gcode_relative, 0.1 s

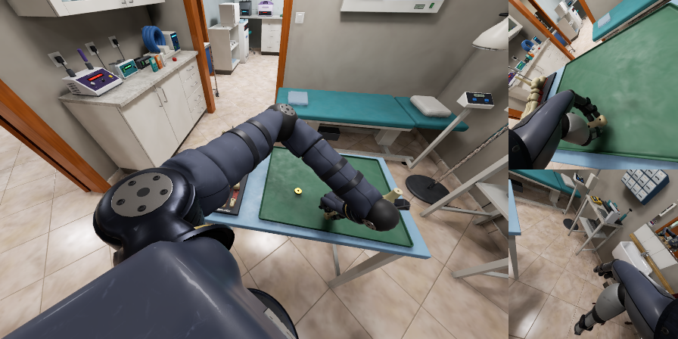R 384 -493 285, 0 0 -100, 99 -17 0, 96, tips 15 -12 123, 21 106 124, 4 106 125, -13 107 122, -28 104 102. L 493 111 47, 0 0 -100, -45 -89 0, 14, tips 15 -33 125, 24 -62 125, 6 -62 125, -10 -41 60, -21 -40 55. Base. Head 51 48. Camera 100 60 591, 43 52 -74, 77 -63 0

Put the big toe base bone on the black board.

T2 G91 G1 X-2.9 Y13.0 Z1.5 A0.0 B-0.1 C-3.6 S0.0
